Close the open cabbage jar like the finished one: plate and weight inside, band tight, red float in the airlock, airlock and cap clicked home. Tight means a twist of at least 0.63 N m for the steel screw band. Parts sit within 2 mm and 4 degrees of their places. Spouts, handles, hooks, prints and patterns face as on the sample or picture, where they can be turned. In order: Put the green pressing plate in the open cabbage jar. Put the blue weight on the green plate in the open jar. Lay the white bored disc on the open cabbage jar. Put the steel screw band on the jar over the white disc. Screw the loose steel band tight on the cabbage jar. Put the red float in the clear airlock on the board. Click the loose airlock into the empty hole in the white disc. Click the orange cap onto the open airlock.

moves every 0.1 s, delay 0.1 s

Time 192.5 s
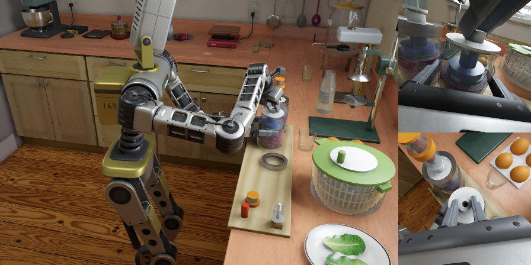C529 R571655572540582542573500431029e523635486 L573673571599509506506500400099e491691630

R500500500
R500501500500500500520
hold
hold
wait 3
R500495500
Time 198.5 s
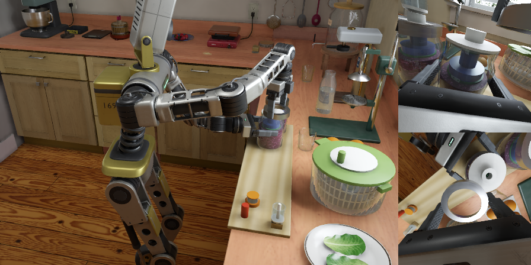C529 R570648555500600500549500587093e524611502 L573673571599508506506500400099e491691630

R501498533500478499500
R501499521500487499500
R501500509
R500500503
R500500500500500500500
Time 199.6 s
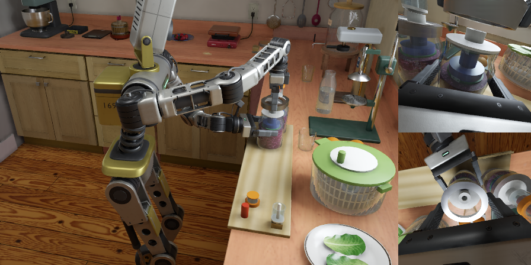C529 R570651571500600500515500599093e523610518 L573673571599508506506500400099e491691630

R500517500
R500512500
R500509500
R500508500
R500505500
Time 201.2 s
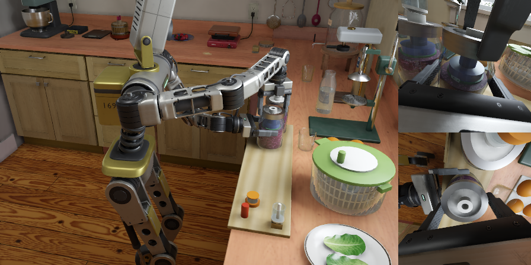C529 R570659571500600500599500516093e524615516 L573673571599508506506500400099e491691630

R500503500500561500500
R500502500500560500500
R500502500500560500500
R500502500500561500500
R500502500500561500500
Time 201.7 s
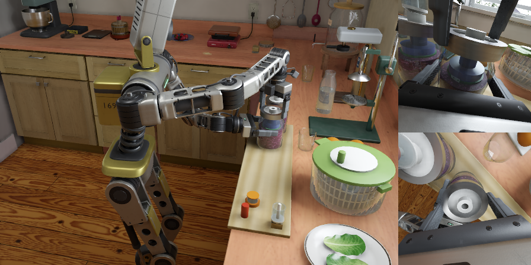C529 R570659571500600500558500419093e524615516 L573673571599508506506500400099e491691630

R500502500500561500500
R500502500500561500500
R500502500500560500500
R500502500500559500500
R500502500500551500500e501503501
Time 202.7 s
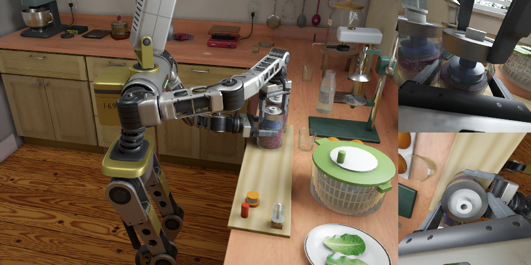C529 R570659570500600500412500452096e524615516 L573673571599508506506500400099e491691630

hold
R500500500
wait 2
R500500500500486500500
R500500500500471500500
R500500500500457500500
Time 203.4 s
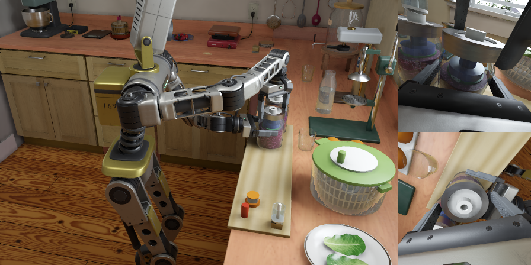C529 R570660570500600500420500440110e524615515 L573673571599508506506500400099e491691630

R500500500500448500500
R500500500500444500500
R500500500500443500500
R500500501500443500500
R500499501500443500500
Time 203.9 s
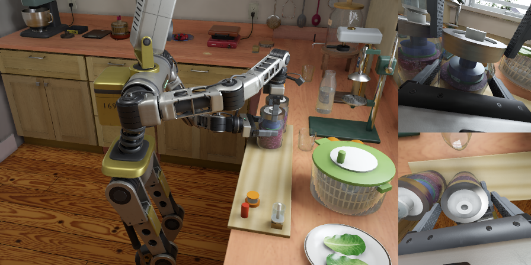C529 R570660570500600500504500400110e524616516 L573673571599508506506500400099e491691630

R500499500500443499500
R500500499500443499500
R500500499500443500500
R500500500500443500500
R500500501500443500500
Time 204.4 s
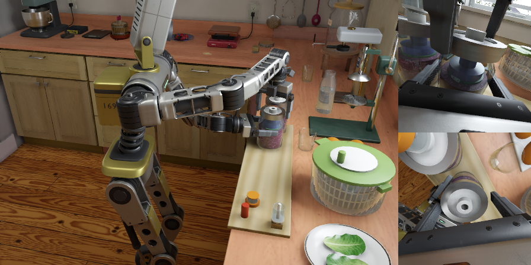C529 R570659570500600500589500454110e524615516 L573673571599508506506500400099e491691630

R500500500500443500500
R500500500500443500500
R500500500500443500500
R500500500500443500500
R500500500500444500500
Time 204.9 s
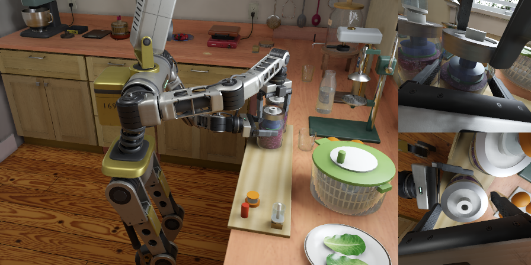C529 R570659571500600500584500554110e524615516 L573673571599508506506500400099e491691630

R500500500500452500500
R500500500500463500500
R500500500500479500500
R500500500500493500460
R500500500500499500460
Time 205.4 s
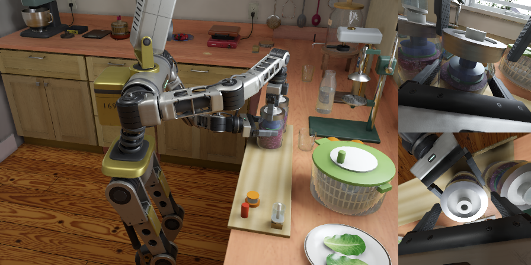C529 R570659571500600500533500594105e524615516 L573673571599508506506500400099e491691630

R500500500500500500460
R500500500500500500490
R500500500500500500490
R500500500500500500490
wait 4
R500500500500514500500
R500500500500529500500
R500500500500543500500
R500500500500551500500
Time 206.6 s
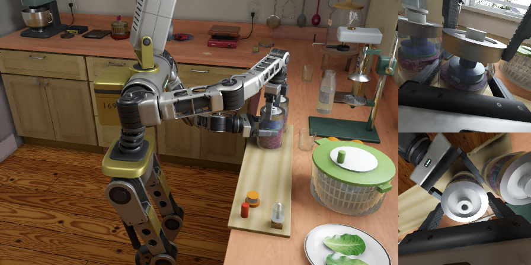C529 R570659570500600500552500586093e524615516 L573673571599508506506500400099e491691630

R500501500500555500500
R500501500500556500500
R500501500500556500500
R500501501500556500500
R500501501500556500500
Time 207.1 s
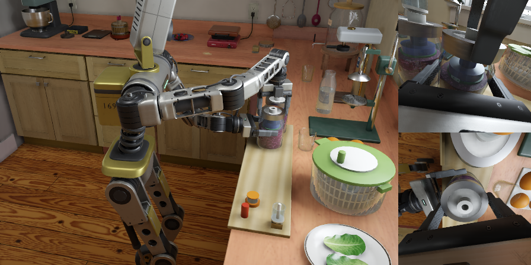C529 R570660570500600500600500504093e524615516 L573673571599508506506500400099e491691630

R500501501500556500500e500503501
R501501500500556500500
R501501500500556500500
R501501500500557500500
R501501500500557500500
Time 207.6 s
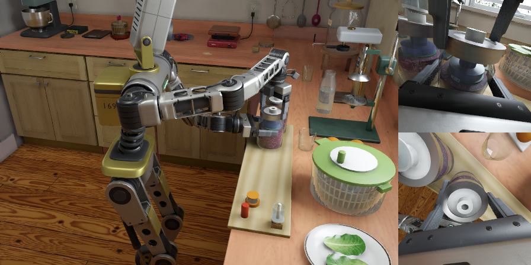C529 R570660570500600500555500416093e524616516 L573673571599508506506500400099e491691630

R501501500500556500500
R501501500500556500500
R501501500500556500500
R501501500500555500500
R501501500500547500500
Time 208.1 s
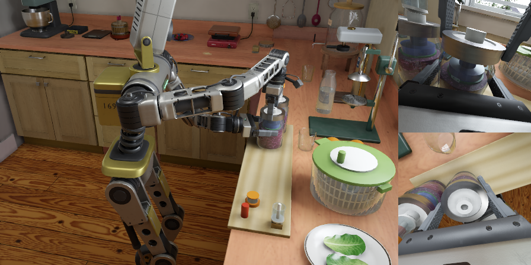C529 R570660571500600500456500410093e524615516 L573673571599508506506500400099e491691630

R501501500500538500500
R501501499500532500500
R501501499500527500500
R501501499500517500500
hold
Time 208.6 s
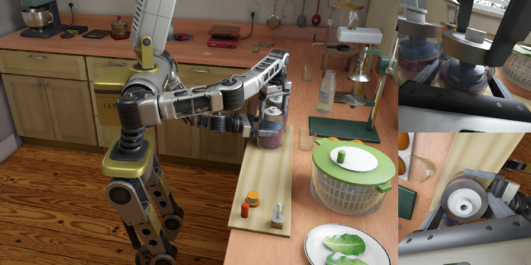C529 R570660570500600500410500456093e524615516 L573673570600508503503500400099e491691631

R501501501
hold
R501501501500506500500
R501501500500501500500
R501500500500497500500
R501500500500497500500
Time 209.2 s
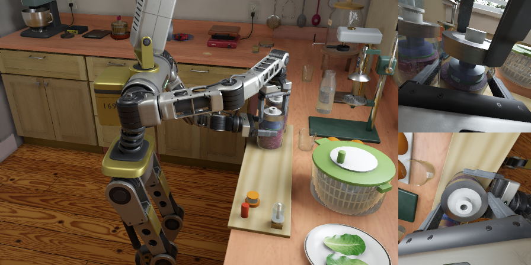C529 R570660570500600500409500458093e524615516 L573673570600508502502500400099e491691632

R501500500500499500517
hold
hold
hold
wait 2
R500494501
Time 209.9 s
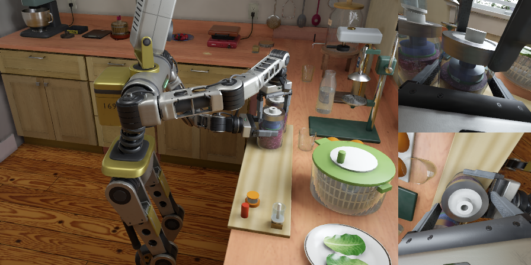C529 R570660570500600500410500455110e524615516 L573673570599508506506500400099e491691630

R499487500
R497479494499498499500
R495475486498497499500
R491479473497494499500e501493472
R487487460496492498500e500493455
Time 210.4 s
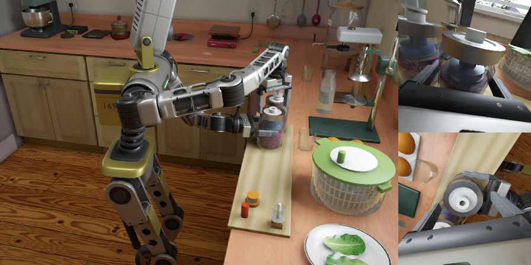C529 R569652568501600498412500453110e524611514 L573673571599508506506500400099e491691630

R484494449495489497500e496490444
R481499444494487496500e489483440
R480503442493485495500e484487440
R480505441493485495460e480494442
R481507442493484494460
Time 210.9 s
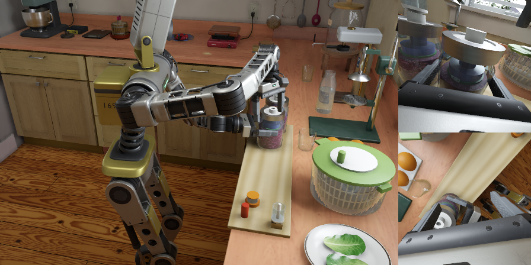C529 R561649542510599490423501436110e520605485 L573673571599508506506500400099e491691630

R481509442493483494460
R482510443493483493474
R482511443494483493500
R482512445494483492500
R482513445495483492500
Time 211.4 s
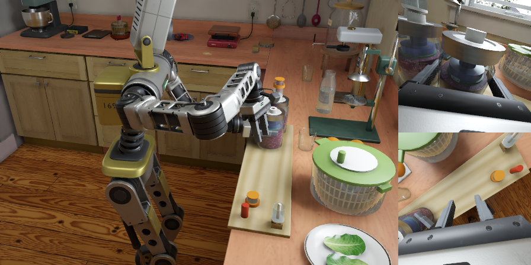C529 R551654511527595484447501415045e504608455 L573673571599508506506500400099e491691630

R482515446496484492500
R482516446496485492500
R482518447497486492500
R483520449498487493500
R485522456498489494500
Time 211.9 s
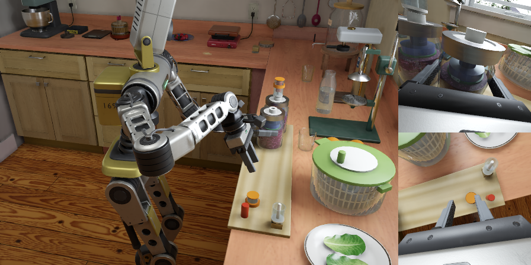C529 R542662482546588488474500403045e471620433 L573673571599508506506500400099e491691630

R488522466498492496500
R492518478499495497500
R496513488500497498500
R499507495
hold
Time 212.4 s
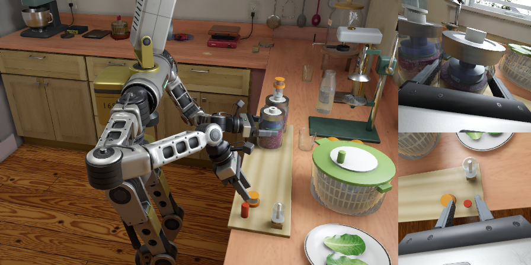C529 R536672466554584493488500401045e446625431 L573673571599508506506500400099e491691630

hold
hold
R500505500
R500512500
R501521501
R501525501
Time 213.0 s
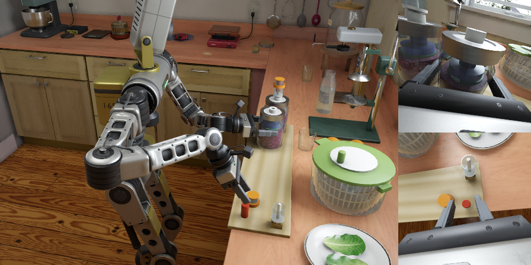C529 R536675466554584493488500401045e446625431 L573673571599508506506500400099e491691630

R500521500
R500512500
R500505500
hold
hold
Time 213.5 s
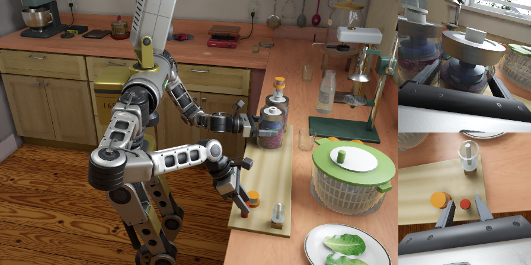C529 R537684466554584493488500401045e448626431 L573673571599508506506500400099e491691630

R500500500500500500476
hold
hold
R500500500500500500496
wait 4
R500495500
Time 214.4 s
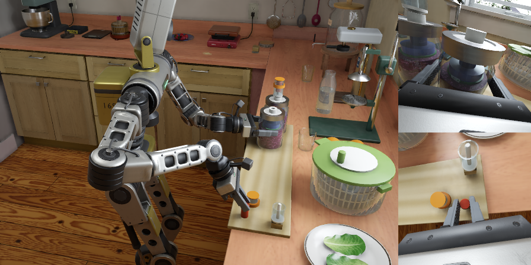C529 R537684466554584493488500401022e448626431 L573673571599508506506500400099e491691630

R500489500
R502480499
R506471497
R511462494
R515458492
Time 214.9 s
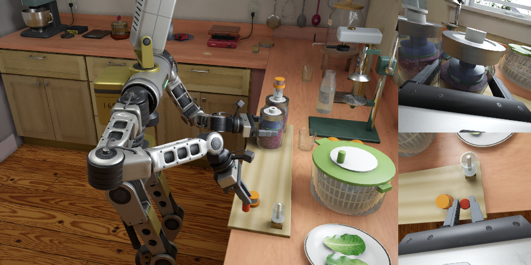C529 R538676465554584493488500401022e447625431 L573673571599508506506500400099e491691630

R517462491
R517470491
R514481494
R510490496
R505496497
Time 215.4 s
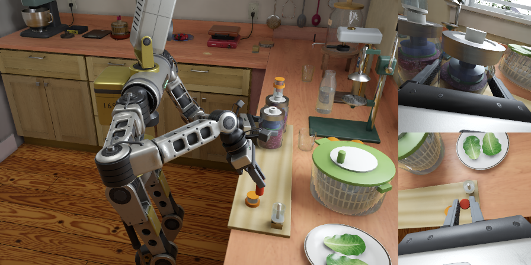C529 R546658461553584494488500401022e454623431 L573673571599508506506500400099e491691630

R502499499
hold
hold
R504501498
R509501496
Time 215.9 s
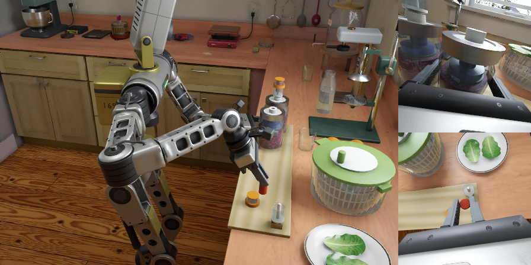C529 R548657461554584493488500401022e455623431 L573673571599508506506500400099e491691630

R517500493
R522500491
R523505491
R519509492
R511511495
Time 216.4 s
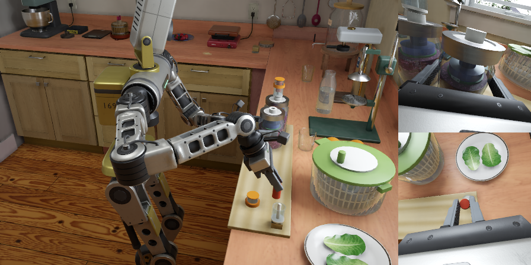C529 R557659457553584494488500401022e462623431 L573673571599508506506500400099e491691630

R504510498
R500509499
R499509500
R500512500
R500515500
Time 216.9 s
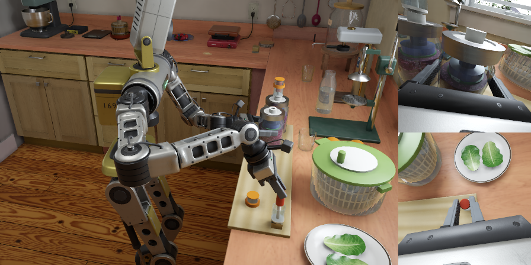C529 R559664456554584493488500401022e463623432 L573673571599508506506500400099e491691630

R500517500
R500517500
R500514500
R500509500
R500504500
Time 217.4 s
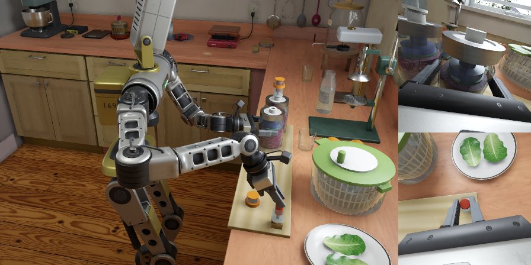C529 R559672456554584493488500401022e463625432 L573673571599508506506500400099e491691630

hold
R500500500
hold
hold
R500501500
R499502500500500500536
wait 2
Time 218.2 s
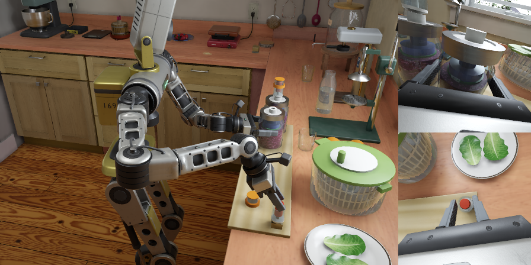C529 R559673456554584493488500401050e463625432 L573673571599508506506500400099e491691630

hold
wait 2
R504504500
R508510499
R507519499
R504524500500500500488
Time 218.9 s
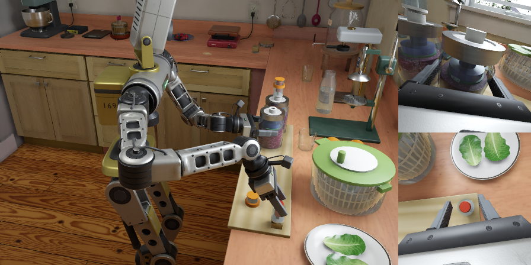C529 R561676456554584493488500401058e465626432 L573673571599508506506500400099e491691630

R501521500
R500514500
R500506500
hold
hold
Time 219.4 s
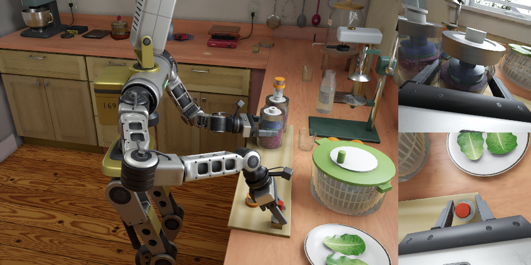C529 R562684456554584493488500401046e466627432 L573673571599508506506500400099e491691630

R500500500500499500460
R500500500500499500460
R500500500500500500460
R500500500500501500490
R500500500500500500490
R500500500500500500490
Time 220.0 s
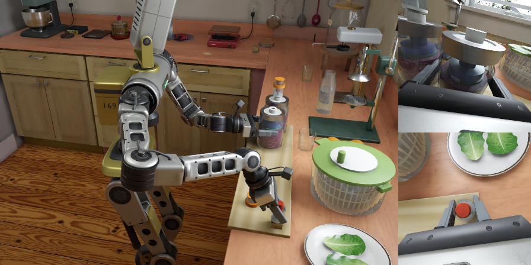C529 R562684456554584493488500401038e466627432 L573673571599508506506500400099e491691630

hold
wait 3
R500495500
R500491500
R500488500
R500487500
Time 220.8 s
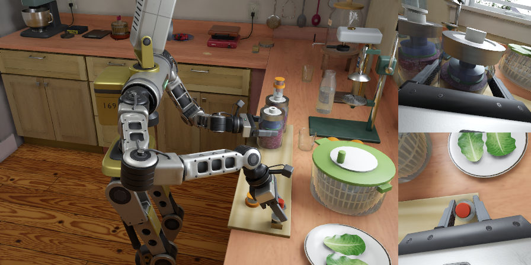C529 R562682456554584494488500401038e466627432 L573673571599508506506500400099e491691630

R500487500
R500486501
R500482505500498500500
R501478511500497500500
R503473525500495500500e511491502 Le500500499
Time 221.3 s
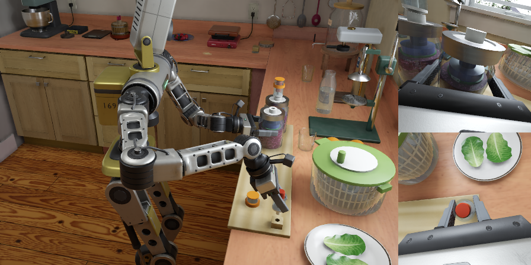C529 R562673457554584494490500401038e466626432 L573673571599508506506500400099e491691630

R505470539500492500500
R506470550500490500500
R507473555500489501500
R507476558500488501500
R507478559500487500500
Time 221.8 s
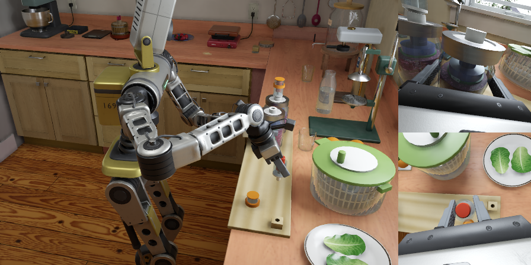C529 R565658481554584503506500400038e476622435 L573673571599508506506500400099e491691630

R506479560500486500500e534489517
R506480560500486500500e535486521
R507482560501486500500e535488524
R507483560501486500500e534488527
R506484561500486500500
